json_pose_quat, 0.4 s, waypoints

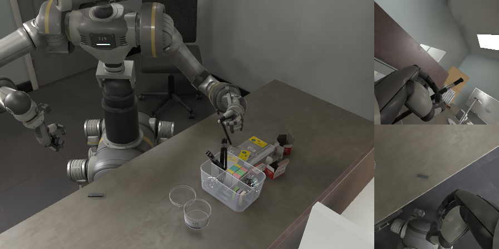R 474 -103 920, -64 55 -54, 60 -9 -80, 10, tips 14 24 90, 14 55 92, 6 37 62, -8 34 55, -18 33 50. L 490 419 1007, 66 -75 2, -71 -63 -30, 0, tips 15 -31 90, 16 -46 91, 5 -38 53, -9 -36 47, -18 -35 43. Camera 1443 305 1696, -81 0 -59, -1 100 2
{"right": {"position": [0.474, -0.103, 0.920], "rotation": [0.462, -0.728, -0.491, 0.126], "gripper": 0.010, "thumb": [0.014, 0.024, 0.090], "index": [0.014, 0.055, 0.092], "middle": [0.006, 0.037, 0.062], "ring": [-0.008, 0.034, 0.055], "little": [-0.018, 0.033, 0.050]}, "left": {"position": [0.490, 0.419, 1.007], "rotation": [0.193, 0.586, -0.382, 0.688], "gripper": 0.000, "thumb": [0.015, -0.031, 0.090], "index": [0.016, -0.046, 0.091], "middle": [0.005, -0.038, 0.053], "ring": [-0.009, -0.036, 0.047], "little": [-0.018, -0.035, 0.043]}}

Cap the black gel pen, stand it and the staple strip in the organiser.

{"right": {"position": [0.474, -0.103, 0.919], "thumb": [0.014, 0.024, 0.091], "index": [0.015, 0.055, 0.091], "ring": [-0.009, 0.034, 0.055]}, "left": {"position": [0.486, 0.478, 0.998], "rotation": [0.293, 0.578, -0.198, 0.736], "thumb": [0.015, -0.040, 0.085], "index": [0.018, -0.036, 0.083], "little": [-0.018, -0.034, 0.044]}}
